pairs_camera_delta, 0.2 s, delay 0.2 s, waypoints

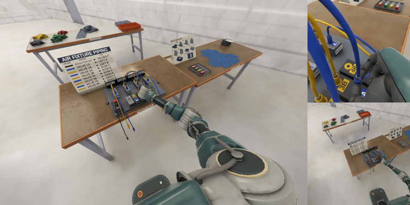R -61 -94 870, -37 18 91, 74 -53 41, 2, tips 19 33 107, 18 58 109, 6 43 66, -10 40 60, -19 36 57. Base. Head -23 50. Camera 1562, 0 -63 -77

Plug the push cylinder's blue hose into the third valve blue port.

position x=-4 y=+7 z=+14 rotation rx=+0.7 ry=+1.1 rz=-0.9 grip=-2 thumb thumb_x=+2 thumb_y=+25 thumb_z=-17 index index_x=+6 index_y=-24 index_z=-19 middle middle_x=+0 middle_y=+0 middle_z=+0 ring ring_x=+0 ring_y=+0 ring_z=-1 little little_x=+0 little_y=+0 little_z=+1 | base forward=+0 left=+0 turn_left=+0.0 | head pan=+0.1 tilt=-0.1
